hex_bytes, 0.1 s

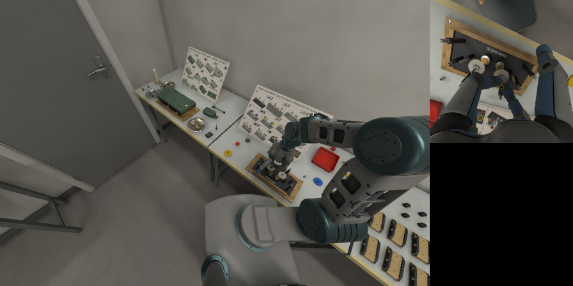R 304 662 340, 0 100 0, -44 0 90, 5, tips 0 -12 157, 98 0 156, 0 12 157, -98 0 156. Base. Camera 755, 0 82 58, 100 0 0

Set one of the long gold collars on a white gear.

800800800800800800FFF800800800800800800800800800800800800800800800
